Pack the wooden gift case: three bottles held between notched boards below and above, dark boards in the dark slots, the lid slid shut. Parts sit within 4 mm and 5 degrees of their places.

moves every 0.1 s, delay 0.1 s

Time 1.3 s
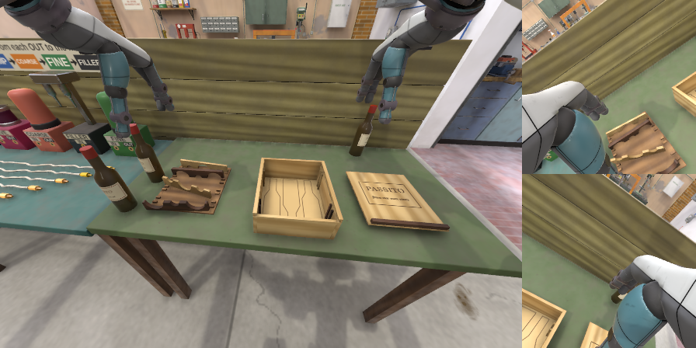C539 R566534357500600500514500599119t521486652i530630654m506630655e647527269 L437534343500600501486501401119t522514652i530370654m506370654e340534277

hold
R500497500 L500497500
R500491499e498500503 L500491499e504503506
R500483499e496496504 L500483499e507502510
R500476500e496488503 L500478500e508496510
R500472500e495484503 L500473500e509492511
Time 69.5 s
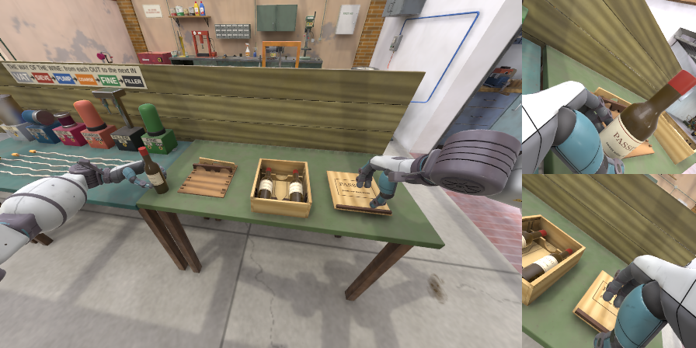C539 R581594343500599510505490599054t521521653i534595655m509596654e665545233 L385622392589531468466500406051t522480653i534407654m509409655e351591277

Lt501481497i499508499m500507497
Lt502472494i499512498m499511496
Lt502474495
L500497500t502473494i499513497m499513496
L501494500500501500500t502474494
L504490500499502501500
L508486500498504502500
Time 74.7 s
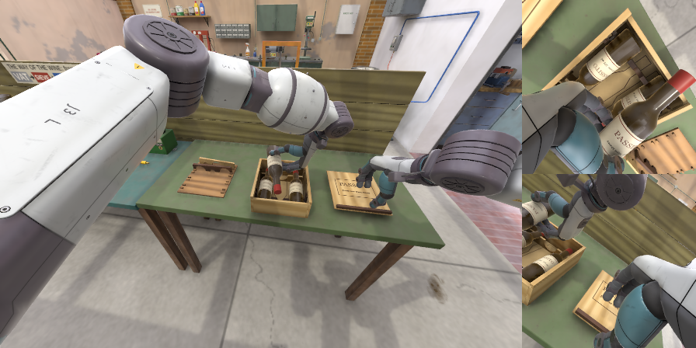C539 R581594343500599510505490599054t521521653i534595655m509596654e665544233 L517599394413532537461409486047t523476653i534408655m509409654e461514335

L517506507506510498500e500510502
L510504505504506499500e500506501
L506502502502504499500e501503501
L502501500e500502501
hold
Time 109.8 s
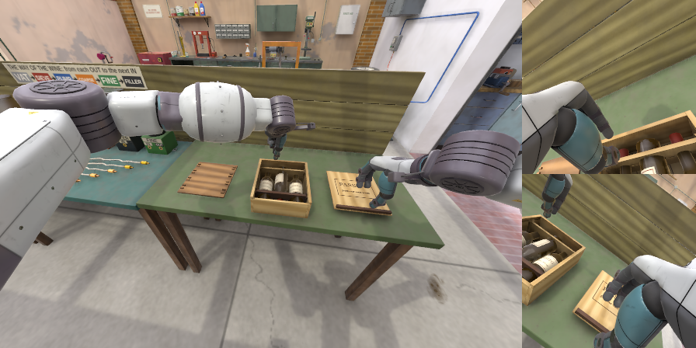C539 R581594343500599510505490599054t521521653i534595655m509596654e665544233 L513598406499600509509509401005t522460653i523423655m509446592e409533334

hold
B498499500
B493495500
B485489500
B477484500
B469479500
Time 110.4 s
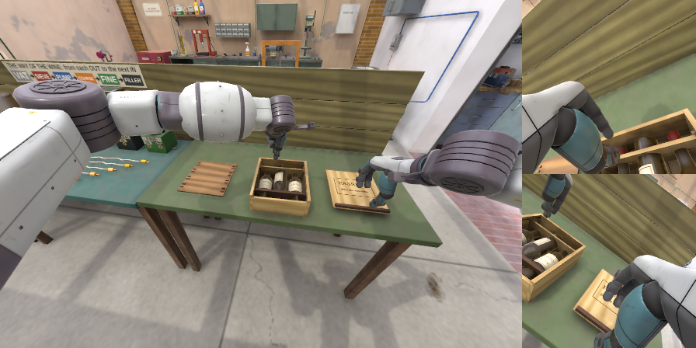C539 R581594343501600510505490599054t521521653i534595655m509596654e666544230 L514599405499600509509509401005t522460653i523423655m509446592e410533331

B463474500
B458470500
B454467500
B450465499
B448463499
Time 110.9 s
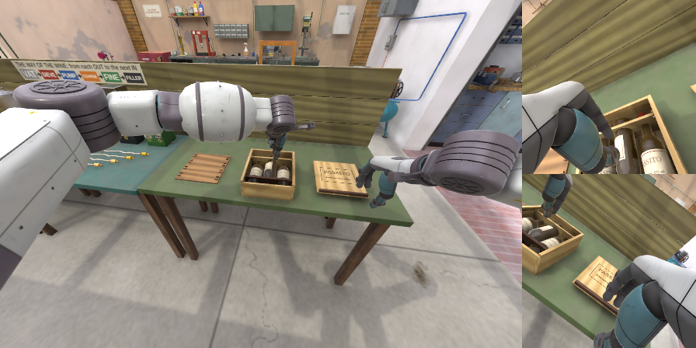C539 R581594343501599510505490599054t521521653i534595655m509596654e667544229 L514599405499600509509509401005t522460653i523423655m509446592e410533331

B447463500
B448463500
B450465500
B454467500
B458470500
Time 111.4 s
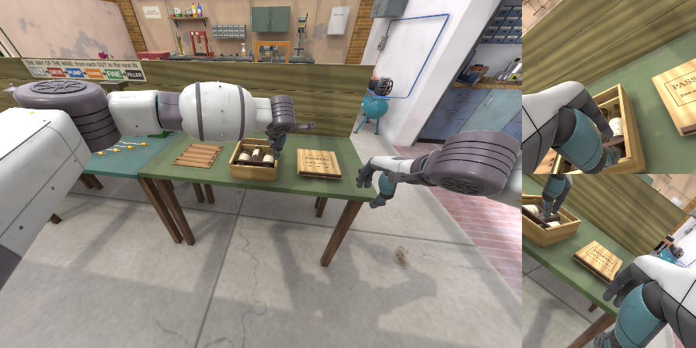C539 R581594344500599510505490599054t521521653i534595655m509596654e666544230 L513598406499600510509510401005t522460653i523423655m509446592e410533332

B463473500
B469478500
B476483500
B483489499
B491494500
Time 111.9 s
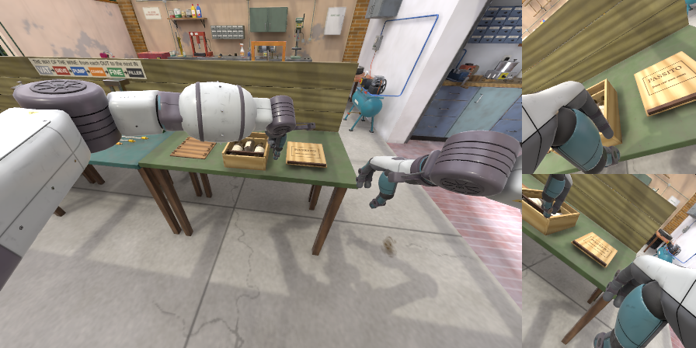C539 R581594344500599511505489599054t521521653i534595655m509596654e665544232 L513598406499600510509510401005t522460653i523423655m509446592e409533334

hold
hold
hold
hold
hold
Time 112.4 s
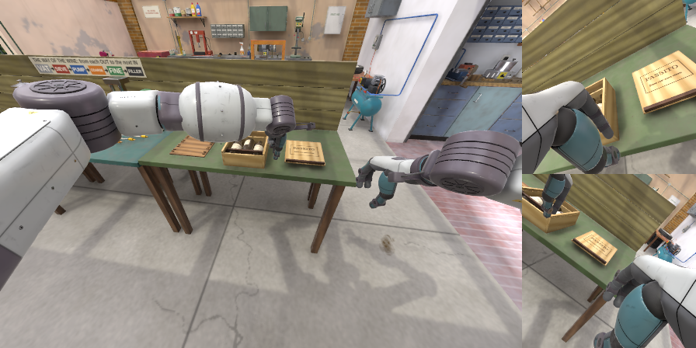C539 R581594343500599510505490599054t521521653i534595655m509596654e665544232 L513599405499600509509509401005t522460653i523423655m509446592e409533334

hold
hold
hold
hold
Lt499507502i500491502m499499506
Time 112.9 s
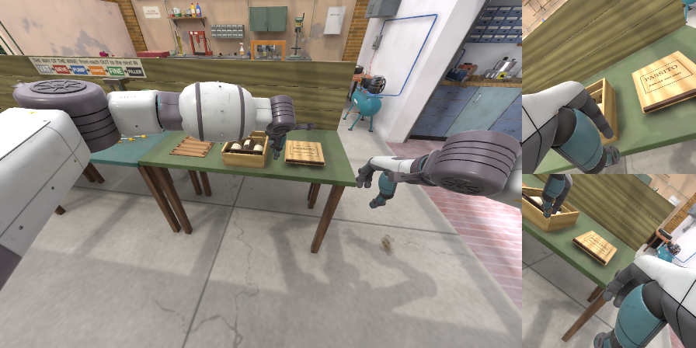C539 R581594343500599510505490599054t521521653i534595655m509596654e665544233 L513599406499600509509509401005t522460653i523423655m509446592e409533334

Lt499523503i502475503m498492530
Lt500540501i505462501m497463553
Lt501543497i509461496m498436550
Lt501530496i508473495m501437528
Lt500515497m504464508
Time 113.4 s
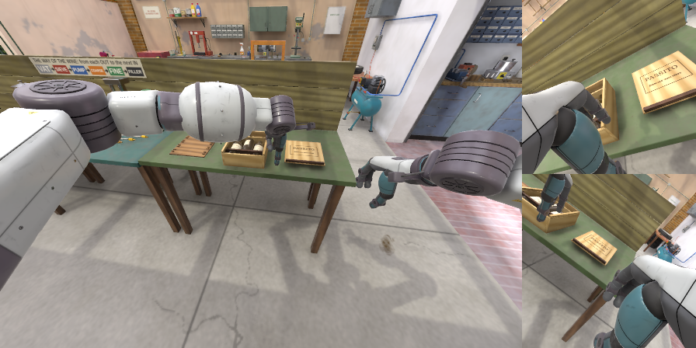C539 R581594343500599510505490599054t521521653i534595655m509596654e665544233 L513599406499600509509509401096t521505654i530379656m505397652e409533334

Li502495499m503483500
hold
L501500500t500497501i500506501m501501499
L503501502501500500500t500494501i500509501m500508500
L505502504502501500500t500491501i500511500m500511500
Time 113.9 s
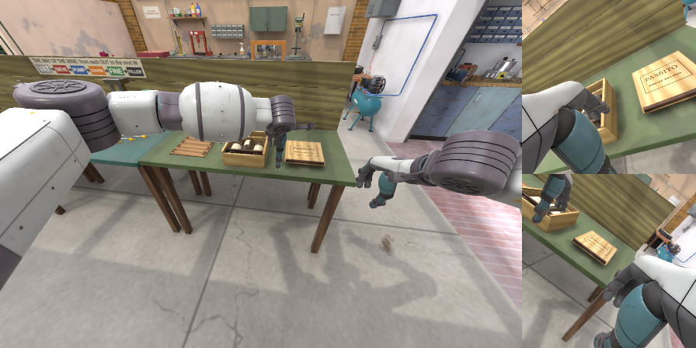C539 R581594343500599510505490599054t521521653i534595655m509596654e665544233 L514598406499600510509510401118t521512652i533375655m509373654e409533334

L507503504502501500500t500490500i500510500m500511500
L509503505503501500500t500490500i500510500m500510500
L513504508504502500500t500490500i500510500m500510500
L516506510505503500500t500490500i500510500m500511500
L519507512506503500500t500489500i500510500m500511500
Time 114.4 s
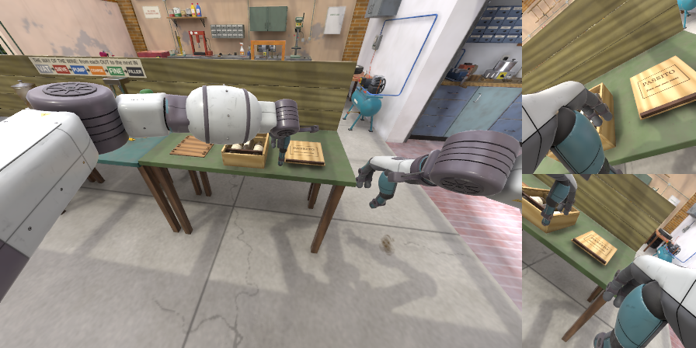C539 R581594344501599510505490599054t521521653i534595655m509596654e665544233 L519600409499599515507515401084t521496653i533392655m509390654e414535336

L520507513507503500500t500489500i500510500m500511500e517503504
L522507514507503499500t500489500i500511500m500511500
L524507514508503499500t500490500i500511500m500511500
L524509515508504500500t500491500i500511500m500511500
L525509515508504500500t500491500i500511500m500510500
